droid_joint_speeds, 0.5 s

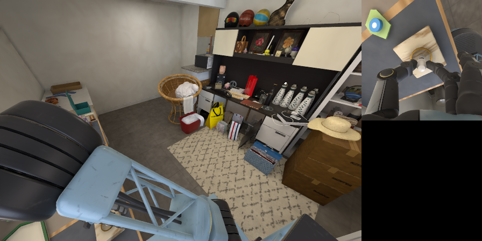R joints -67 33 -20 124 24 27 144, 402 403 94, 0 0 -100, -43 -90 0, 18, tips 0 -22 176, 30 95 176, 0 19 178, -30 98 175. Torso joints 526. Base. Camera 16 160 894, 70 -41 -58, -50 -87 0

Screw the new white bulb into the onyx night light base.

[-0.08, 0.02, -0.11, 0.00, 0.14, 0.03, 0.44, 0.98, 0.000, 0.000, 0.000, 0.000, 0.000, 0.000, 0.000, 0.000, 0.000, 0.000, 0.000, 0.000, -0.002, 0.000, 0.000, 0.000]
